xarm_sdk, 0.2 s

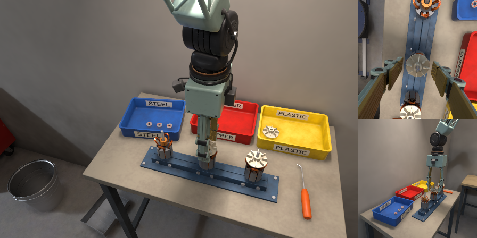R 683 -378 142, 0 0 -100, 95 -31 0, 70. Base. Camera 212 -343 701, 72 6 -69, 3 -100 -6
arm.set_servo_cartesian([682.5, -377.8, 142.4, -179.8, 0.1, 72.1])
arm.set_gripper_position(340)
base.move(0.0, 0.0, 0.0)

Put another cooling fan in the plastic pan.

arm.set_servo_cartesian([682.2, -378.1, 142.2, -180.1, 0.1, 72.1])
base.move(0.1, 0.2, 0.0)
